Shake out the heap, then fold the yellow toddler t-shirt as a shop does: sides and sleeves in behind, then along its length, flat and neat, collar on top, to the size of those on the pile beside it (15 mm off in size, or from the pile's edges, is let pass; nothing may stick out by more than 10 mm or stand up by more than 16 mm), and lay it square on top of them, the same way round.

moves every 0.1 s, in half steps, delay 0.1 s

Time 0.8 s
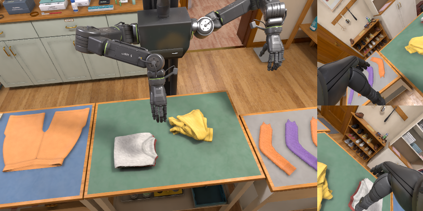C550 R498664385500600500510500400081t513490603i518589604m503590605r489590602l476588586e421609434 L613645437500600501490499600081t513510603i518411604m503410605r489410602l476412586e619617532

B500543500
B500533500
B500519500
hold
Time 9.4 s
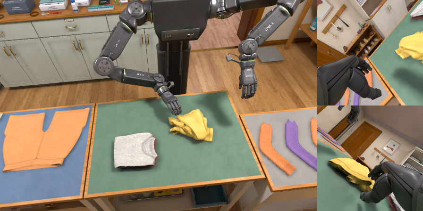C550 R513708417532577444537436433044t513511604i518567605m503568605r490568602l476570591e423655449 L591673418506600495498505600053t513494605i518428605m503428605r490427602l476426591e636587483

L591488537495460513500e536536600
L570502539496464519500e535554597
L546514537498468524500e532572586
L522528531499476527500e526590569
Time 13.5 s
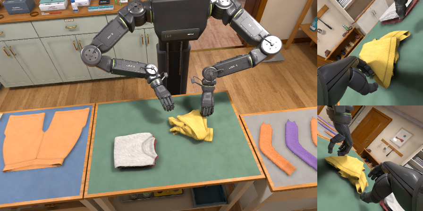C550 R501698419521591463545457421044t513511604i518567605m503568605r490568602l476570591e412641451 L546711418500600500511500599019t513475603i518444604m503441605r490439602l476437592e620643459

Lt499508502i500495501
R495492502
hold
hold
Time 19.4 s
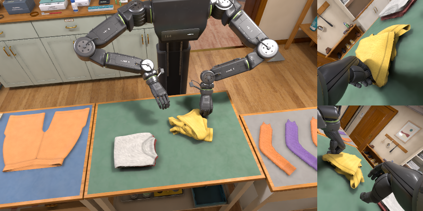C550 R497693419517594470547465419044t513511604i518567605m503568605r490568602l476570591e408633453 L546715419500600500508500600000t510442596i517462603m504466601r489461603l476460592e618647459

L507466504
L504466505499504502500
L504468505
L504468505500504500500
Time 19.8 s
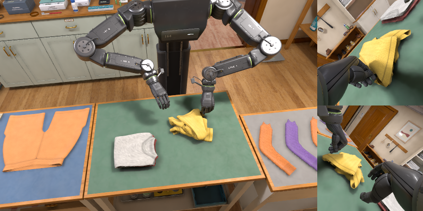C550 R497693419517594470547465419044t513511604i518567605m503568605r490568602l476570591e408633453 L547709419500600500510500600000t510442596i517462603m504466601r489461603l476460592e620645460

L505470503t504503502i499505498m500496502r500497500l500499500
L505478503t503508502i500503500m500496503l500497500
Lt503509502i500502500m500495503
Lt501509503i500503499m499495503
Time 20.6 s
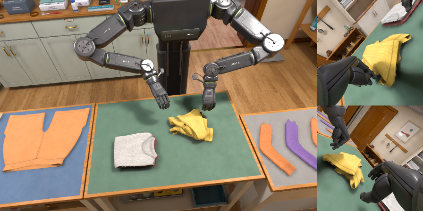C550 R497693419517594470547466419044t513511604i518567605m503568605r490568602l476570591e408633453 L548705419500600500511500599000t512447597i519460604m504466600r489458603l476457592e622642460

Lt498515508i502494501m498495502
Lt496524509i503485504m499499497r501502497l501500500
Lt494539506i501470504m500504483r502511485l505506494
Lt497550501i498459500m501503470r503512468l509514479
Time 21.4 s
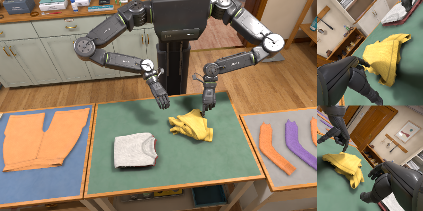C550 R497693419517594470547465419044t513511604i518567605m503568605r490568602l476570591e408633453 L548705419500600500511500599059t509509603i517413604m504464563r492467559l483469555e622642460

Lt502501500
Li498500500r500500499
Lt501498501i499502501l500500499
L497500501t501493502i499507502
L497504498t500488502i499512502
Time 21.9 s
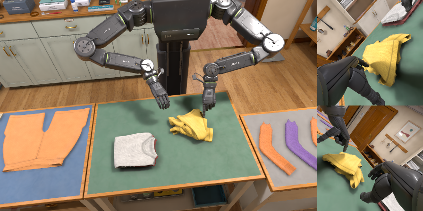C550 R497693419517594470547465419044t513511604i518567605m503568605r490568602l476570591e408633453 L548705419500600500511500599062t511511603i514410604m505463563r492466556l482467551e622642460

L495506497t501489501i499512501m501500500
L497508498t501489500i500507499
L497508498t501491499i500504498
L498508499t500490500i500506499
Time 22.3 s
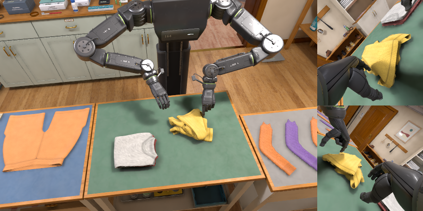C550 R497693419517594470547466419044t513511604i518567605m503568605r490568602l476570591e408633453 L547706419500600500511500599040t513497605i513426606m505463563r492466556l482467550e622643460

L497508501t500489500i500511500e496500495
L499510502t500494500i500509500e496500495
L498510503t500492499i500509499m500500499r500500499l500500499
L498510503t500502500i500501500m499500500r500500499l501500500
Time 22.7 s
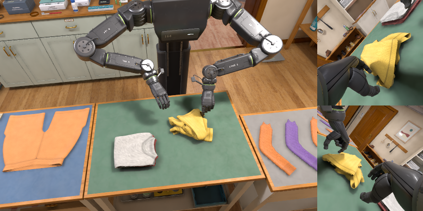C550 R497693419517594470547466419044t513511604i518567605m503568605r490568602l476570591e408633453 L547708419500600500511500599024t513486605i513436606m506463563r492466556l482467550e621643459

L498510503t500498500i500502500r500499500l501500500
L499510502t501488497i501513497m500500499r500500499
L499510502t500499500i500501500m501500500r500500501
L499510502t500493499i500506499r500501500
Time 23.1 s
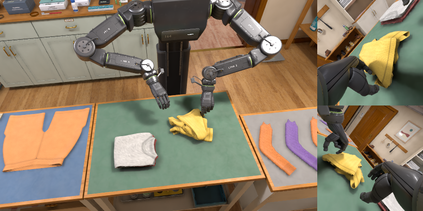C550 R497693419517594470547465419044t513511604i518567605m503568605r490568602l476570591e407633453 L546710419500600500511500599016t513481604i513442605m505463562r492466555l483467550e620644459

L501510503t499504501i499494501m500500501r500500501
L501508503
L501508503
L500510500
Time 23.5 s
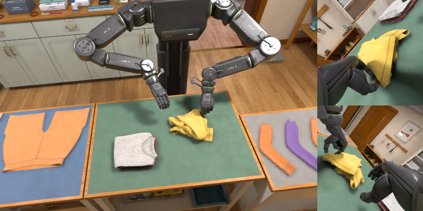C550 R497693419517594470547465419044t513511604i518567605m503568605r490568602l476570591e407633453 L546712419500600500511500599015t513480604i513441605m506463562r492467556l483467550e620645459

L500510500
L502510501
L501506503
hold
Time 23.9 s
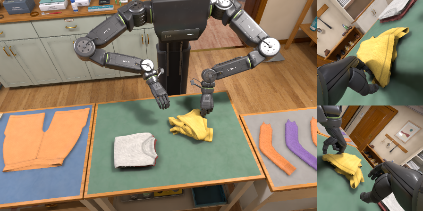C550 R497693419517594470547466419044t513511604i518567605m503568605r490568602l476570591e407633453 L546713419500600500511500599017t512481604i513440605m505463563r492466556l483467550e619646460

hold
hold
L499502502
L499504502
L501508503
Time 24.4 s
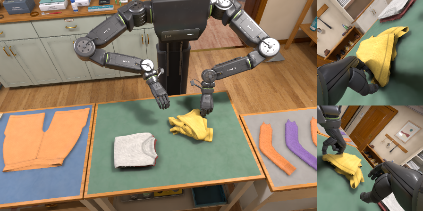C550 R497693419517594470547465419044t513511604i518567605m503568605r490568602l476570591e407633453 L546714419500600500511500599017t512481604i513440605m505463563r492466556l483467550e619646460

L501508503
L501508503
L500506500
L500506500
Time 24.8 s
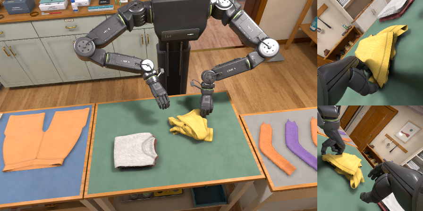C550 R497693419517594470547465419044t513511604i518567605m503568605r490568602l476570591e407633453 L546716419500600500511500599017t512481604i513440605m505463563r492466556l483467550e619647460

hold
L501500503
hold
Li500500501
hold
Lt500496500i500503500
L501502503i500506500
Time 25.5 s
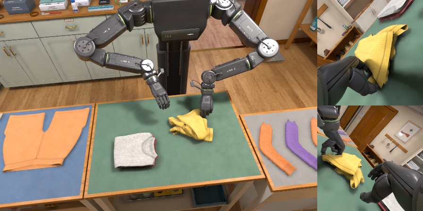C550 R497693419517594470547465419044t513511604i518567605m503568605r490568602l476570591e408633453 L546716419500600500511500599017t512481604i513440606m505463563r492466556l483467550e619647460

Lt500496500
L501504503t500496500i500507499
Li501509499
Lt500497500
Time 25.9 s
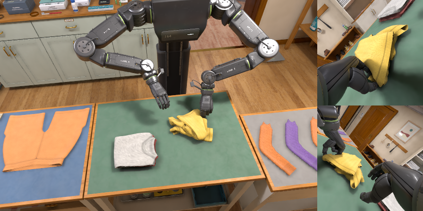C550 R497693419517594470547465419044t513511604i518567605m503568605r490568602l476570591e408633453 L546716418500600499512501599011t512476604i512442606m505463563r492466556l483467550e619648460

L503502504502500501500t500497500
Lt500497500i501509499
L502504505t500497500i501509499
Lt500497500i501508499
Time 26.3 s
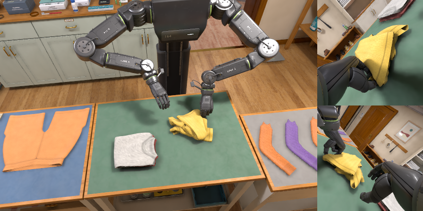C550 R497693419517594470547465419044t513511604i518567605m503568605r490568602l476570591e408633453 L546716418500600500511500599006t513473604i512446606m505463563r492466556l483467550e619647460

Lt500496500i501509499
Li501510499
Lt500496500i502511498
L500504504t500496500i502512497
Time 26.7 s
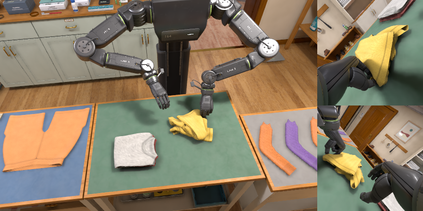C550 R497693419517594470547465419044t513511604i518567605m503568605r490568602l476570591e408633453 L546716418500600499511501599001t513469604i513448607m505463563r492466556l483467550e619647460

Lt500496500i502511497
L501502503t500496500i501508498
Lt500495500
L501504503t500494499
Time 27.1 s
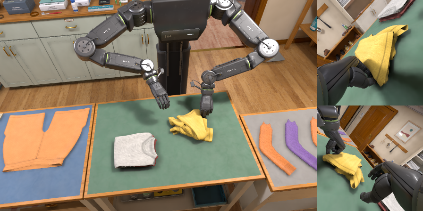C550 R497693419517594470547465419044t513511604i518567605m503568605r490568602l476570591e408633453 L546716419500600500511500599000t513467605i513453606m505463563r492466556l483467550e619648460

Lt500494498i501508498r500500499
Lt501489496i502513496m500500498r500500498l500500498
L502502501t501486495i503516494m500500497r500500497
Lt501486495l500500498
L501502503m500500497r500500498l500500498
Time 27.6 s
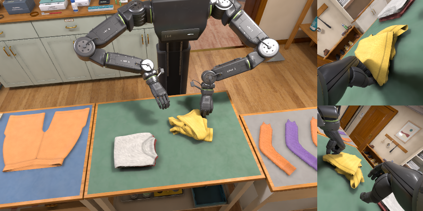C550 R497693419517594470547465419044t513511604i518567605m503568605r490568602l476570591e408633453 L546716419500600500511500599000t513466605i514454606m505463561r492466554l482467548e619647460

Lr500500498
Lm500500497r500500498l500500498
L499504502r500500498
Lm500500497r500500498l500499498
Lr500500498
L499502502m500500498r500499498l500499498
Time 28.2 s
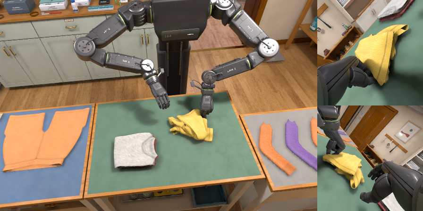C550 R497693419517594470547465419044t513511604i518567605m503568605r490568602l476570591e408633453 L546716419500600500511500599000t514466605i515454606m505463555r492467550l482466545e619647460

Lm500500498
Lm500499498
Lr500499499l500499499
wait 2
L503492504r499499499
L504480505
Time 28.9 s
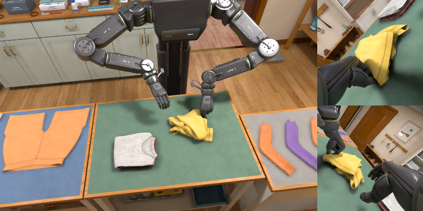C550 R497693419517594470547465419044t513511604i518567605m503568605r490568602l476570591e408633453 L546716419500600500511500599000t514466605i515454606m505462553r492465547l482465543e619647460

L506470506
L507466504r500499500
L507466504
L507468504
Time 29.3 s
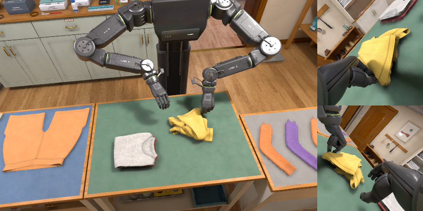C550 R497693419517594470547465419044t513511604i518567605m503568605r490568602l476570591e407633453 L547711419500600500511500599000t514466605i515454606m505462553r491464547l482465543e621646461

L507468504
L507470504
L504478505
hold
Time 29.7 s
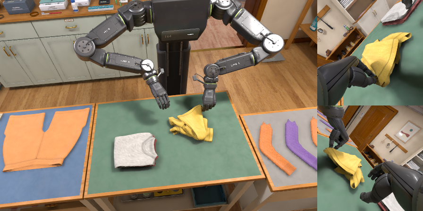C550 R497693419517594470547465419044t513511604i518567605m503568605r490568602l476570591e407633453 L548706420500600500511500599000t514466605i515454606m505462553r491464547l482465543e623643461

hold
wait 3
L507478504498500499500e507482499
L513456505498502499500
L518438508
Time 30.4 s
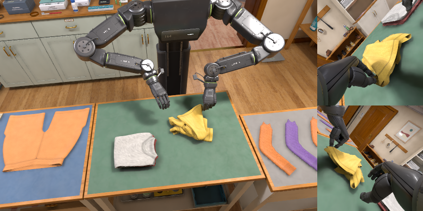C550 R497693419517594470547465419044t513511604i518567605m503568605r490568602l476570591e408633453 L549704420500600500512500599000t514466605i515454606m505462553r491464547l482465543e624642461

L518434508500504500500
L516434509
L512434507500504500500
L510434508498504499500
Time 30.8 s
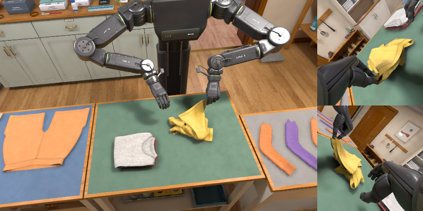C550 R497693419517594470547465419044t513511604i518567605m503568605r490568602l476570591e408633453 L552693421500600499513501599000t514466605i515454606m505462553r491464547l482465543e628635463

L508434507496506500500e518460508
L505432507493506501500
L505434507490508501500
L503432506487506502500
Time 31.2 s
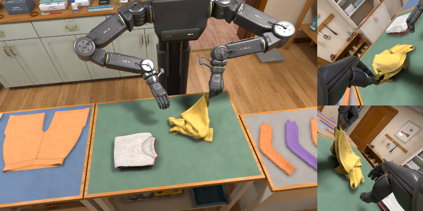C550 R497693419517594470547466419044t513511604i518567605m503568605r490568602l476570591e408633453 L553682422500600497516503599000t514466605i515454606m505462553r491464547l482465543e631629465

L503434506487508502500
L503434506487508502500
L502436505489508503500
L503448504492506502500
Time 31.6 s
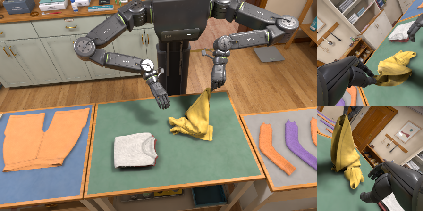C550 R497693419517594470547465419044t513511604i518567605m503568605r490568602l476570591e408633453 L554670422498599489521511597000t514466605i515454606m505462553r491464547l482465543e634624468

L501468503
hold
hold
hold
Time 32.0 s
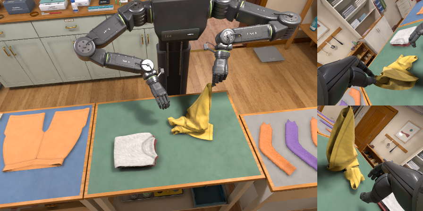C550 R497693419517594470547466419044t513511604i518567605m503568605r490568602l476570591e408633453 L554663422497599486523514596000t514466605i515454606m505462553r491464547l482465543e635621470

hold
hold
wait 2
L499496497
L502482485497502501500
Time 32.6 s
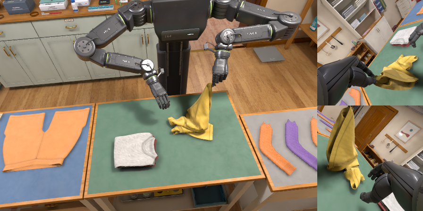C550 R497693419517594470547466419044t513511604i518567605m503568605r490568602l476570591e408633453 L554663422497599486523514596000t514466605i515454606m505462553r491464547l482465543e635621470

L504468468495504502500
L505456459492504502500e503474499
L505452459492506502500
L503446463491506504500
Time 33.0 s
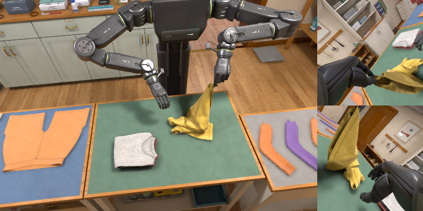C550 R497693419517594470547466418044t513511604i518567605m503568605r490568602l476570591e407633453 L555658417496599483525517595000t514466605i515454606m505462553r491464547l482465543e635619470

L502444467491506504500
L501444473489506503500
L500442479486506504500
L496440482485506506500
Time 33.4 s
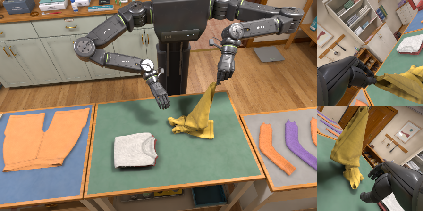C550 R497693419517594470547465419044t513511604i518567605m503568605r490568602l476570591e407633453 L555649410493597478528523593000t514466605i515454606m505462553r491464547l482465543e635615470

L495438484485504506500
L492436486486504504500
L489438491486504504500
L491454495491504504500
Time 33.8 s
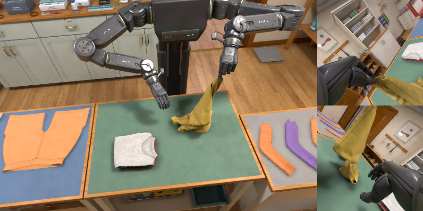C550 R497693419517594470547466419044t513511604i518567605m503568605r490568602l476570591e407633453 L554638407490595470530531590000t514466605i515453606m505462553r491464547l482465543e635613470

L496476500
hold
L501498503
hold
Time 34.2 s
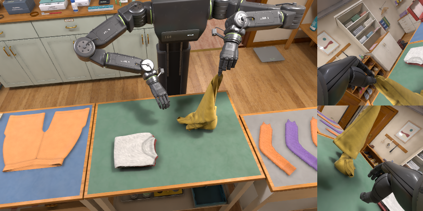C550 R497693419517594470547466419044t513511604i518567605m503568605r490568602l476570591e407633453 L553633406488594468531534589000t514466605i515453606m505462553r491464547l482465543e635611470

hold
hold
hold
hold
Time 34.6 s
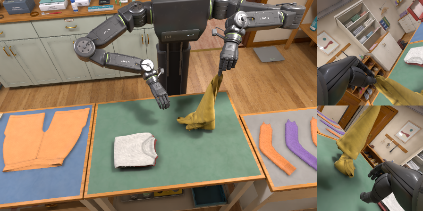C550 R497693419517594470547466419044t513511604i518567605m503568605r490568602l476570591e407633453 L553633406488594468531534589000t514466605i515453606m505462553r491464547l482465543e635611470

hold
hold
hold
hold
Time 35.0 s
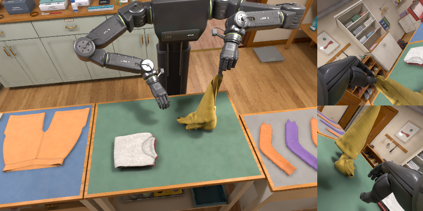C550 R497693419517594470547466419044t513511604i518567605m503568605r490568602l476570591e407633453 L553633406488594468531534589000t514466605i515453606m505462553r491464547l482465543e635611470

hold
hold
hold
hold
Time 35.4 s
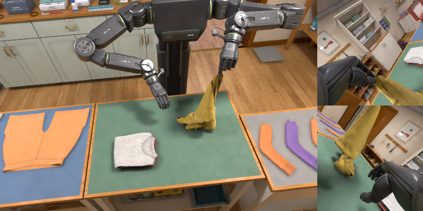C550 R497693419517594470547466419044t513511604i518567605m503568605r490568602l476570591e407633453 L553633406488594468531534589000t514466605i515453606m505462553r491464547l482465543e635611470

hold
hold
hold
hold
Rt500498501i500502501m500498500
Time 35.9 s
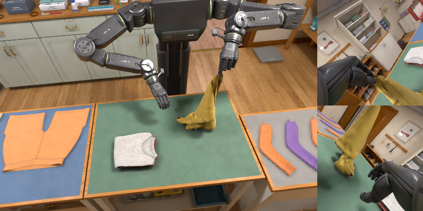C550 R497693419517594470547466419044t513511604i518567605m503568605r490568602l476570591e407633453 L553633406488594468531534589000t514466605i515453606m505462553r491464547l482465543e635611470

Rt500493501i499508501m500487494r500492498l501497500
Rt500486500i497515500m501476481r501474486l502484497
Rt500482499i495517498m501474467r502468469l506466483
Rt500485498i496513498m501483467r502477459l505467466
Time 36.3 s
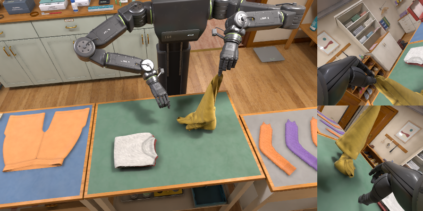C550 R497693419517594470547466419050t512501605i516580606m504548591r490549593l477558590e407633453 L553633406488594468531534589000t514466605i515453606m505462553r491464547l482465543e635611470

Rm501493482r501492469l505483464
Rm501498493l501497479
Rm500500496r500500496l500501491
Rl500501497
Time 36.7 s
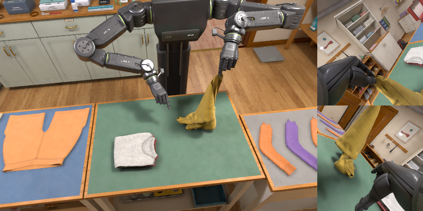C550 R497693419517594470547466419060t512489603i513587604m505536566r492534556l482533553e407633453 L553633406488594468531534589000t514466605i515453606m505462553r491464547l482465543e635611470

R501498503t500502501i500498501l500500498 L501500503
R508494502503498502500t500507501i500492501m500500499 L502518501501500498500
R518488501507496504500t500512501i500488501 L503540499
R525486500509494505500t500512501i500488500 L504556497503500499500
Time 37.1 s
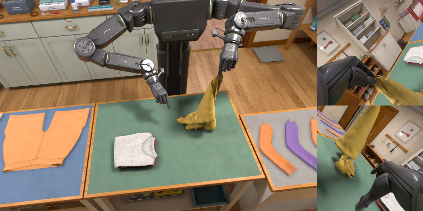C550 R497693419516594471547467418054t512493604i513581606m505537563r492534556l482533550e408633452 L553635406489594468531534589000t514466605i515453606m505462553r491464547l482465543e635611470

R528484499509492505500i500490500 L505560496503500499500
R527486501509492505500t500504499i500490500 L506558494504500497500
R527486501510492506500t500503498i500496500 L507554492504500497500
R529488502509494505500t500508499i500496499 L507550488504500497500
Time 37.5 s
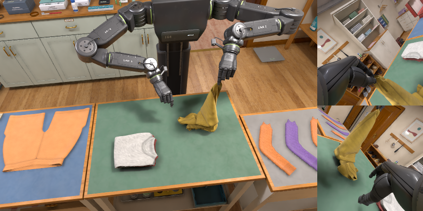C550 R502691419515596477552473419035t513504605i513567606m505537563r492534556l482533550e411631448 L554646405490595470531532589000t514466605i515453606m505462553r491464547l482465543e636616470

R530488500508494507500t500501500i500496500 L510548483
R532488500506494506500t501515499i502482497m500500498r500500498l500500499 L512544475504500497500
R532488500506494506500t500503500i500501500m501500500r500500499l500500499 L511542467505500498500
R532490500507496504500t500503500i500502500m500500501l501500500e533484470 L513538459e492506486
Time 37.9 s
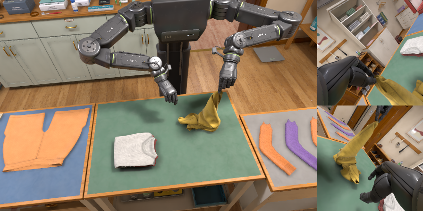C550 R507689419512598482556479420020t513514604i514556604m505537561r492534555l482533550e416629443 L556654401491596472532529590000t514466605i515453606m505462553r491464547l482465543e635620470

R532492500505496503500i499509501m500500501r500500501l500500501e534486471 L514538455504500500500
R533492498505496503500e532484472 L515536453504500497500
R532494500505494503500 L513536452504500497500
R530494499507494504500 L513536452504500497500
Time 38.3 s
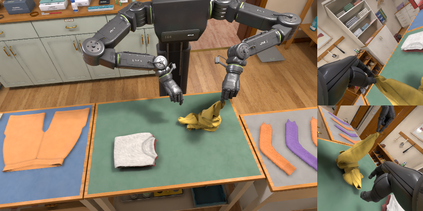C550 R513688418510599486558483421025t513514605i513565605m505537562r492533556l482533550e422626438 L558661393491597475532526591000t514466605i515454606m505462553r491464547l482465543e634621467

R529496498507496504500 L512538454
R529496498504496505500 L512538458503500499500
R529498498504498505500 L511538460
R529498498504498505500 L511538460503500499500
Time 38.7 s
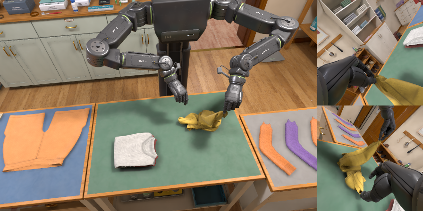C550 R518687418508599490561487422025t513514605i513565605m505537562r492534556l482533550e427625434 L561668385492597478533523592000t514466605i515454606m505462553r491464547l482465543e631624464

R530500499505498503500 L511540460
R529498498505498503500 L509540459501500498500
R528498499505498503500 L508540461501500498500
R526498498503498504500e534490484 L508540461501500498500
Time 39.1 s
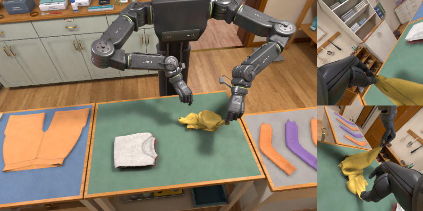C550 R524687417505600493562491422025t513514605i513565605m505537562r492534556l482533550e433624431 L563676377493598480533522592000t514466605i515454606m505462553r491464547l482465543e628626461

R526500498503498504500e534486484 L511538460501500498500
R526500498504498505500e533490486 L511540460503498499500
R526498498505498503500e532490488 L508540461503498499500
R526498498505496503500e531494490 L508542461
